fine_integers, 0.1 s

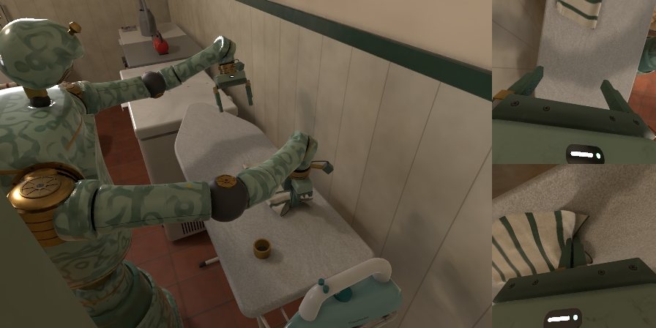R 631 -154 897, 0 6 -100, -11 -99 -6, 2. L 616 275 1036, 0 -42 -91, -100 1 -1, 110. Camera 260 -738 1561, 28 75 -60, 92 -39 -5
63149,-15422,89704,-30785,1675,9,217,61619,27474,103633,19749,-19918,4406,10959

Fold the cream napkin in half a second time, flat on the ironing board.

63137,-13941,92112,-30729,1798,-220,7,61618,27479,103650,19744,-19919,4424,10959
